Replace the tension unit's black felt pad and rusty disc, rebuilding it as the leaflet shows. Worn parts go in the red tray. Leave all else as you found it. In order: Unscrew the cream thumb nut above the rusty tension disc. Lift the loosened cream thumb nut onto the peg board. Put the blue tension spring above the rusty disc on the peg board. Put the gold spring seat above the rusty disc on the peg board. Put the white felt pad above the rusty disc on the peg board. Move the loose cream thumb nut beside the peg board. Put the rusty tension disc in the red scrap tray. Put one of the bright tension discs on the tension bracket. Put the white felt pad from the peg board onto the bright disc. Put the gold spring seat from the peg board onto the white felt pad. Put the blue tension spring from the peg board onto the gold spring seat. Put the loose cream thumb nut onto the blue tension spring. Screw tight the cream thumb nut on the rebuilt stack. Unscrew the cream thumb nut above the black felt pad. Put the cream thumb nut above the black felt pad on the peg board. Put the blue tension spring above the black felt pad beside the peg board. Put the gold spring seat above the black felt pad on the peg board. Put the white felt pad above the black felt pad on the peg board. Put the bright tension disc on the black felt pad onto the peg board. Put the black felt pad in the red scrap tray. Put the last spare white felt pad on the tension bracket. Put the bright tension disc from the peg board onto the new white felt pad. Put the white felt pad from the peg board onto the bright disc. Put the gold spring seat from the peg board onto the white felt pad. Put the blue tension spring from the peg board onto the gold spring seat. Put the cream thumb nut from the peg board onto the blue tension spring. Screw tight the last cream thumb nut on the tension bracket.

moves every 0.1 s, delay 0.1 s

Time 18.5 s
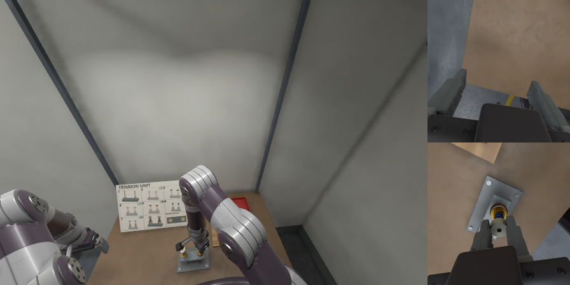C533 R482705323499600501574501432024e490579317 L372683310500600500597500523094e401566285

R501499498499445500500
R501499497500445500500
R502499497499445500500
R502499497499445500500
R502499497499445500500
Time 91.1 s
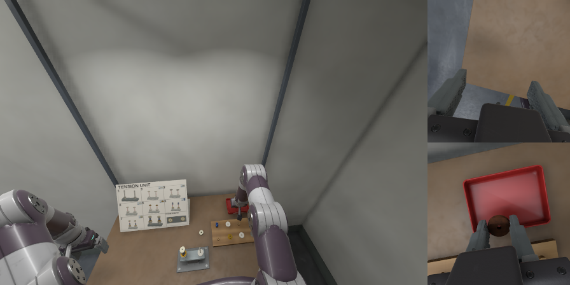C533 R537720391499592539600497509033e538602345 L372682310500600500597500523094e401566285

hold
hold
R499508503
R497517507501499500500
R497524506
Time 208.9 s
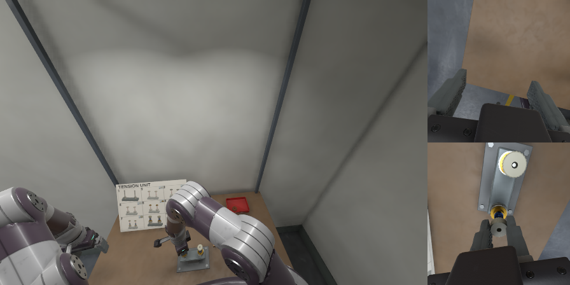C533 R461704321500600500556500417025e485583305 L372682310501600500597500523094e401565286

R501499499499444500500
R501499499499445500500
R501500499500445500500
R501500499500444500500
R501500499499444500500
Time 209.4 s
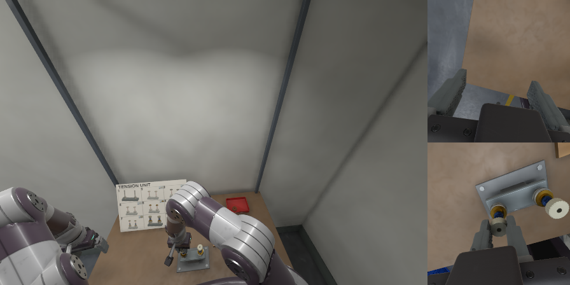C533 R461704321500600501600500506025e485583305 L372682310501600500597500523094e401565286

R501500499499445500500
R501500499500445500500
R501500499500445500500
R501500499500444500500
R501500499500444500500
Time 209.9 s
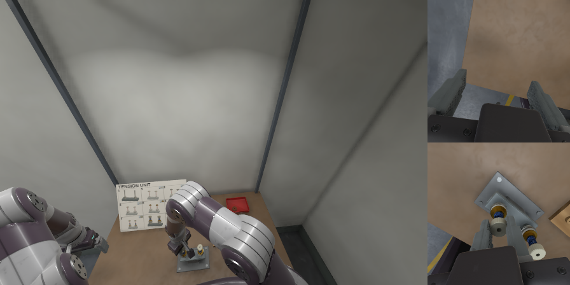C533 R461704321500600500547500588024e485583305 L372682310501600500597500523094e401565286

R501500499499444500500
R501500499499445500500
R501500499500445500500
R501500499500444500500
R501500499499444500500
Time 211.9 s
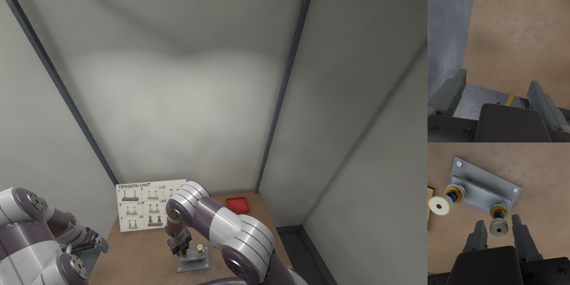C533 R461704321500600500425500434033e485583305 L372682310501600500597500523094e401565286

R502499499500553500500
R502499499500555500500
R501499499500555500500
R501500499501555500500
R501500500501555500500
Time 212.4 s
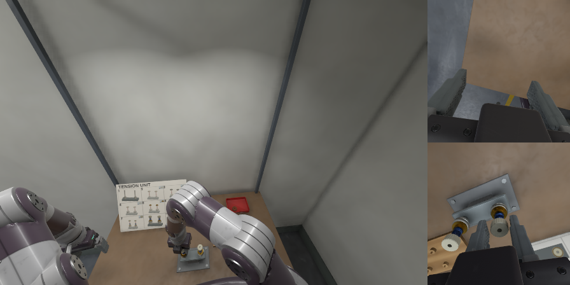C533 R461704321500600500402500519033e485583305 L372682311501600500597500523094e401565286

R501499499500555500500
R501499499500555500500
R501499499500555500500
R501499500500555500500
R501499500500555500500
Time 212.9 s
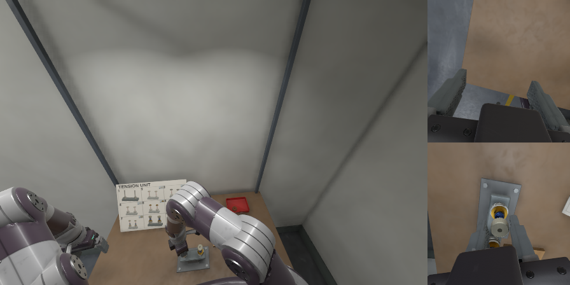C533 R461704321500600500464500593033e485583305 L372682311501600500597500523094e401565286

R501499499500555500500
R501499499500555500500
R501499499500555500500
R501499499500555500500
R502499499500555500500
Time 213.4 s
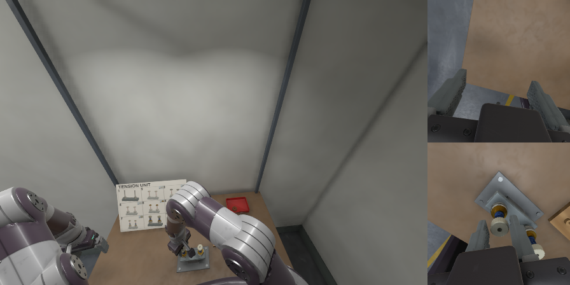C533 R461704321500600500561500579033e486583305 L372682311501600500597500523094e401565286

R501499500500555500500
R501500500501555500500
R501500499501555500500
R501499499500554500500
R501499499500554500500
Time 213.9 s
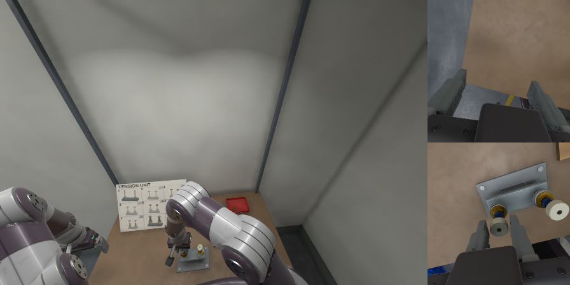C533 R461704321500600500599500489033e485583305 L372682311501600500597500523094e401565286

R501499499500555500500
R502499499501552500483
R502499500501534500500
R501499499500514500500
R501497499500497500500
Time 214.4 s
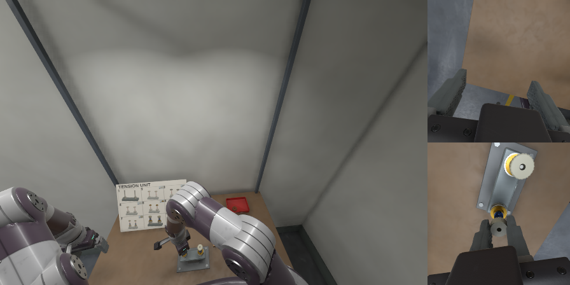C533 R461704321500600500554500416025e486583305 L372682310501600500597500523094e401565286

R501496499500484501500
R501495499500467501500
R501495499500454500500
R501495499500448500500
R501495499500446500500
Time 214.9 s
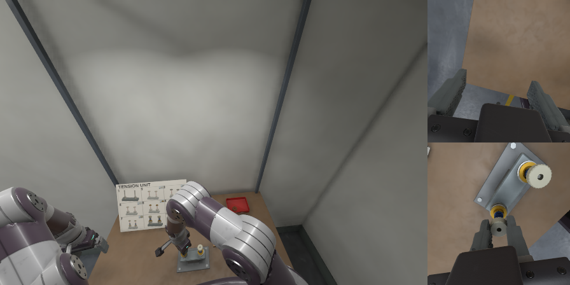C533 R462703321500600500583500445025e486583305 L372682310501600500597500523094e401565285

R501495499500446500500
R501496499500447500500
R501496499500447500500
R501496499499446500500
R501496499499446500500
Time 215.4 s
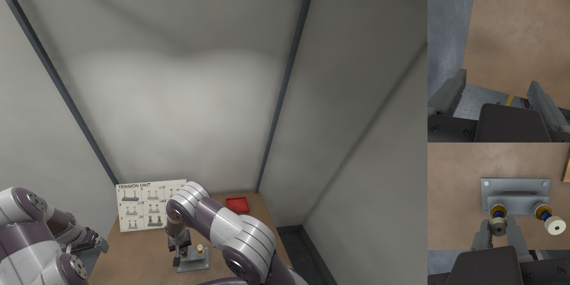C533 R461704321500600501592500539025e486583305 L372682310501600500597500523094e401565285

R501496499500447500500
R501496499500447500500
R501496499500446500500
R501496499500446500500
R501496499500447500500
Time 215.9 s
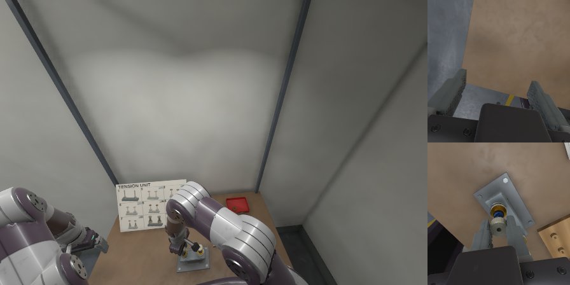C533 R461703321500600500517500599025e486583305 L372682310501600500597500523094e401565285

R501496499499447500500
R501496498499447500500
R501496498500446501500
R501496498500446501500
R501496498499447500500
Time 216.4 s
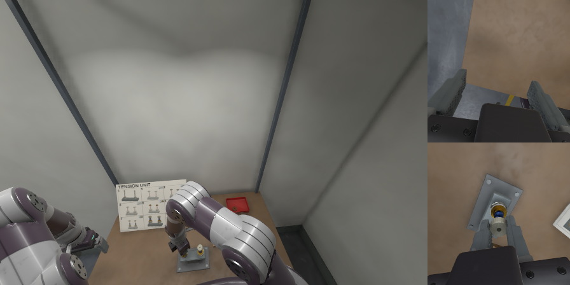C533 R461703321500600500427500568025e486583304 L372682310501600500597500523094e401565285

R501498499500451500500e497499503 Le500501501
R501500499500468500500
hold
hold
hold
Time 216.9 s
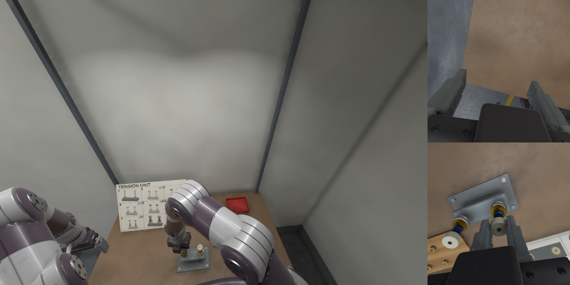C533 R461702321500600500400500508025e485582305 L372682311501600500597500523094e401565286

R502493499
R503486499500503500500
R507482502500514500500
R514482506500527500500
R525485512500541500500
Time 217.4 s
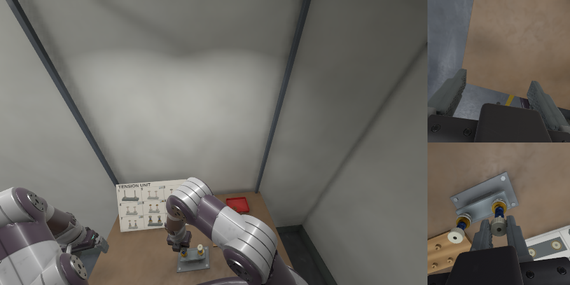C533 R462698322500600501401500516025e487578305 L372682311501600500597499523094e401565286

R534489516500551500500
R538496519500555499500
R538502519500555499500
R538509519500555499500
R537514518500555500500
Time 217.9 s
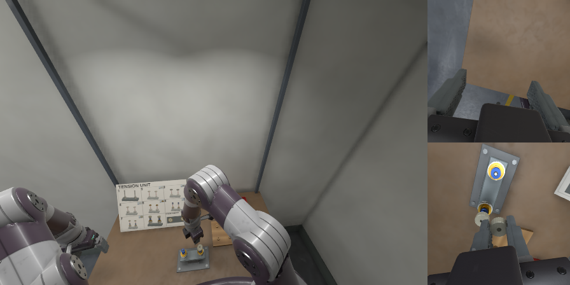C533 R478694330500600500451500587025e498573311 L372682311501600500597500523094e400565286

R535519517500555500500
R533523516501556499500
R531527515501556499500
R529529514500555499500
R526531513500555500500
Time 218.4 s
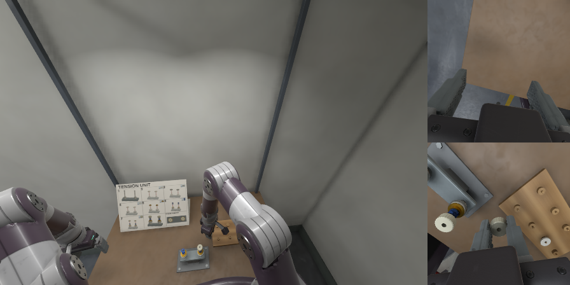C533 R496705340500600500549500587025e507581323 L372682310501600500597500523094e400565286

R523531511501554500500
R517525507501547499500
R511517504501536499500
R506508501501520500500
hold
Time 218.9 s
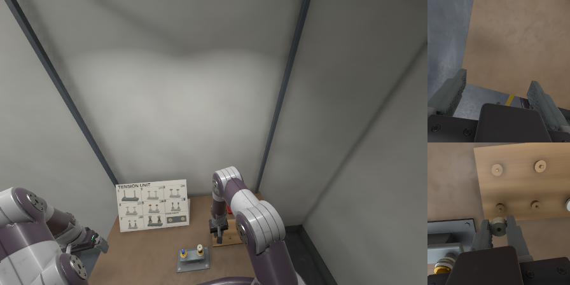C533 R505719345500600500599500517025e512594331 L372682310500600500597500523094e400565285

R501500499
R501500500500500500500
hold
hold
R501510500
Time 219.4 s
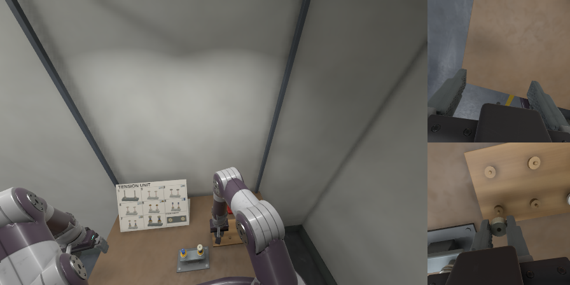C533 R506720346500600500599500511025e513594332 L372682310501600500597500523094e400565286

R501520500
R501521500
R501516500
R501512499
R501509499
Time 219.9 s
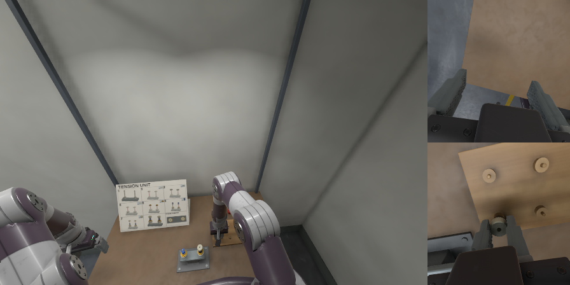C533 R506728346500600500599500511025e512602334 L372682310501600500597500523094e400565285

hold
R501501499
hold
hold
R501499499500500500515
R501499499500500500511
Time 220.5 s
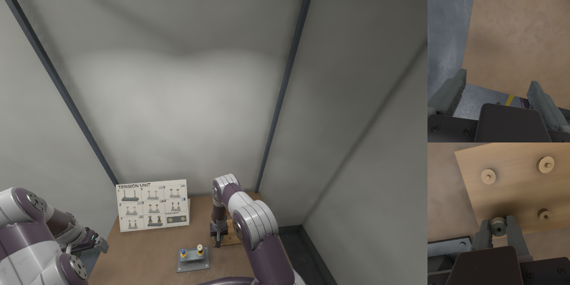C533 R506730346500600500599500511025e512605334 L372682310501600500597500523094e400565285

hold
hold
hold
hold
R501490500
R501479499
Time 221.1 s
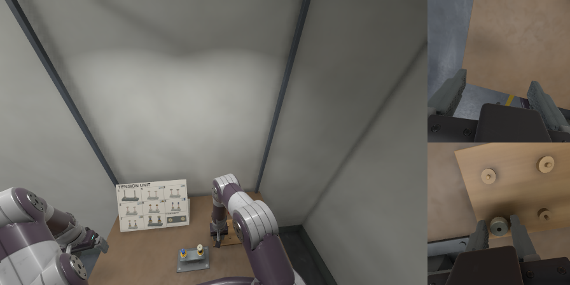C533 R506730346500600500599500511036e512605334 L372682310501600500597500523094e400565285

R498470497
R493465495500500500497
R485461491
R477460487
R472462483
